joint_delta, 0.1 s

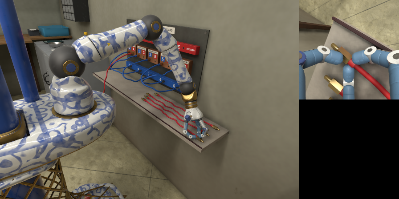R joints 5 65 -13 87 -36 34 -65, 530 -247 766, -9 -50 -86, 5 86 -51, 14, tips 0 -19 131, 13 6 132, -12 6 132. Torso joints 576. Base. Camera -85 -627 1314, 56 69 -46, 79 -61 4

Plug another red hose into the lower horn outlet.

R502488502509501504494486t500502500i495499498m503499498 B500500500
